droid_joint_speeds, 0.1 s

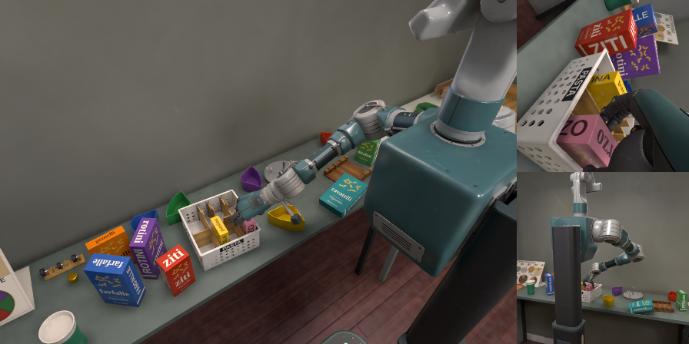R joints 66 16 -109 94 16 -37 24, 489 148 121, 50 -3 -86, 10 100 2, 50, tips 15 14 124, 24 79 125, 6 79 126, -10 40 64, -21 39 59. Torso joints 852. Base. Camera -117 509 921, 63 -43 -65, -57 -82 -1

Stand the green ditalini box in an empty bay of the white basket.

[0.16, 0.05, 0.03, 0.19, 0.17, -0.11, -0.05, 0.49, 0.000, 0.000, 0.000, 0.000, 0.000, 0.000, 0.000, 0.000, 0.000, 0.000, 0.000, 0.000, 0.000, 0.000, 0.000, 0.000, 0.000, 0.000, 0.00]
